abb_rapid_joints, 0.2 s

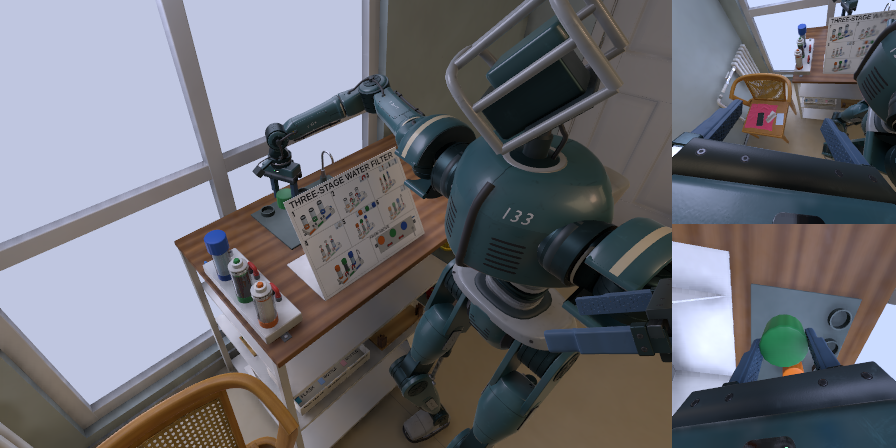R joints 70 106 -89 90 -84 72 -48, 259 -630 147, 0 0 -100, 53 -85 0, 58. L joints 91 101 -36 130 -36 77 -40, 260 248 515, 42 -68 -60, -90 -22 -38, 110. Torso joints 450. Base. Camera 602 356 882, -36 -68 -64, -87 50 -4
T_ROB_R: MoveAbsJ [70.3,105.6,-89.2,90.3,-84.3,71.7,-48.3], vmax, fine, tool0;
T_ROB_R: g_MoveTo 58.0;
T_ROB_L: MoveAbsJ [90.8,101.2,-36.1,129.7,-36.1,76.9,-40.1], vmax, fine, tool0;
T_ROB_L: g_MoveTo 110.0;
Set_torso [449.8];
Set_base [0.0,0.0,0.0];

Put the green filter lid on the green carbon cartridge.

T_ROB_R: MoveAbsJ [70.8,102.9,-83.0,94.0,-86.2,77.9,-64.5], vmax, fine, tool0;
T_ROB_R: g_MoveTo 54.1;
Set_base [0.1,0.0,0.0];
